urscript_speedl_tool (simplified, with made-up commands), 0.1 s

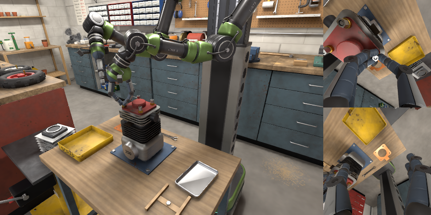R -282 239 833, 0 100 0, -28 0 96, 126, tips 0 -75 146, 12 74 147, -12 74 147. L -164 296 675, 0 100 0, -99 0 -13, 0, tips 0 10 145, 12 -5 145, -12 -11 146. Base. Camera 549, -2 44 90, 100 4 0

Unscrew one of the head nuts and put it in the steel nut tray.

right: speedl(in_tool([0.000, 0.000, 0.000, 0.00, 0.00, 0.00]), a=5)
right: rq_move(0)
right: set_thumb([0.000, 0.000, 0.000])
right: set_index([0.000, 0.000, 0.000])
right: set_middle([0.000, 0.000, 0.000])
left: speedl(in_tool([0.000, 0.000, 0.000, -0.01, 0.01, 0.54]), a=5)
left: rq_move(250)
left: set_thumb([0.000, 0.011, 0.000])
left: set_index([0.000, -0.021, 0.001])
left: set_middle([0.000, -0.021, 0.000])
set_base([0.000, 0.000, 0.00])
